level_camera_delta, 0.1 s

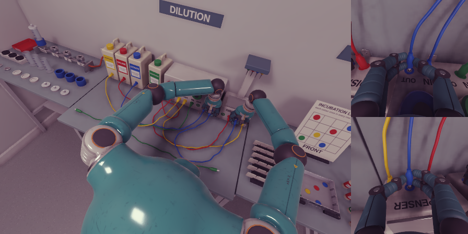R 405 731 603, -3 98 18, -92 -10 38, 8, tips 0 -13 144, 12 13 146, -12 12 146. L 265 731 662, 12 98 16, -92 5 39, 9, tips 0 14 145, 12 -12 146, -12 -11 146. Base. Camera 784, 6 76 64, 100 -8 0

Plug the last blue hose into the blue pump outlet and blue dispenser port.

R501500501500500500492t500529483i500476488m500475487 L501499502500500500491t500478489i500520490m500517492
